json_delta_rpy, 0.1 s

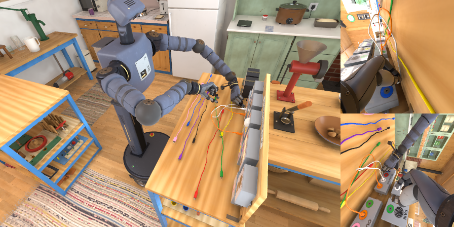R 542 22 1054, 82 0 -58, 0 100 0, 12, tips 15 27 124, 15 66 125, 6 43 74, -10 40 66, -21 39 59. L 695 227 871, 79 -21 -57, 24 97 -3, 0, tips 14 -43 125, 17 -52 126, 6 -44 73, -10 -40 65, -21 -39 59. Base. Camera 633 -747 1691, -32 64 -70, 92 39 -7

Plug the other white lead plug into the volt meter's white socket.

{}
